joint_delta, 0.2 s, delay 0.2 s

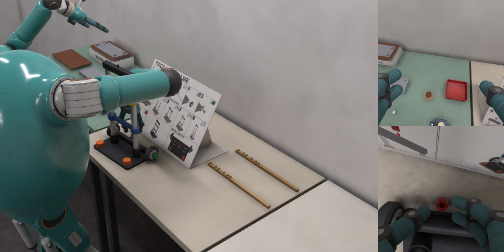R joints 85 27 -88 87 84 -72 164, 415 2 804, -5 2 -100, 7 -100 -2, 28, tips 0 -23 146, 12 22 147, -12 22 147. L joints 49 55 -1 120 51 -97 122, 539 298 1143, 77 -9 -63, -11 -99 0, 105, tips 0 62 146, 12 -60 146, -12 -60 146. Torso joints 483. Base. Camera -711 -1228 1823, 66 54 -52, 63 -77 -1

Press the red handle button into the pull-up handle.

R481486485478483521494500t500500500i500500500m500500500 L501500500500500500500501t500501500i500501500m500501500 B500500500
